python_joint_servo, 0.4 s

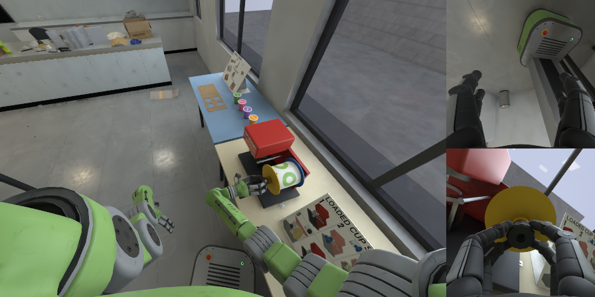R joints -46 5 23 39 45 137 -63, 470 -137 950, 45 -89 0, -74 -37 56, 25, tips 18 -20 145, 18 21 145, -18 20 145, -18 -20 145. L joints 47 13 19 21 23 -104 92, 213 399 685, -49 -29 -82, 26 -95 18, 126, tips 18 74 147, 18 -74 147, -18 -74 147, -18 74 147. Torso joints 811. Base. Camera 106 14 1651, 62 9 -78, 14 -99 0
right.servo_j([-0.796, 0.092, 0.405, 0.684, 0.790, 2.399, -1.093])
right.gripper.move(0.025)
right.move_thumb(0.018, -0.020, 0.145)
right.move_index(0.018, 0.021, 0.145)
right.move_middle(-0.018, 0.020, 0.145)
right.move_ring(-0.018, -0.020, 0.145)
left.servo_j([0.816, 0.219, 0.326, 0.370, 0.408, -1.818, 1.601])
left.gripper.move(0.126)
left.move_thumb(0.018, 0.074, 0.147)
left.move_index(0.018, -0.074, 0.147)
left.move_middle(-0.018, -0.074, 0.147)
left.move_ring(-0.018, 0.074, 0.147)
torso.move(0.811)
base.move(0.000, 0.000, 0.000)

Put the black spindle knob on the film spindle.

right.servo_j([-0.790, 0.135, 0.264, 0.817, 0.777, 2.396, -0.146])
right.gripper.move(0.011)
right.move_thumb(0.017, 0.012, 0.128)
right.move_index(0.021, -0.025, 0.116)
right.move_middle(-0.015, -0.025, 0.117)
right.move_ring(-0.015, 0.025, 0.116)
left.servo_j([0.815, 0.217, 0.328, 0.371, 0.409, -1.819, 1.603])
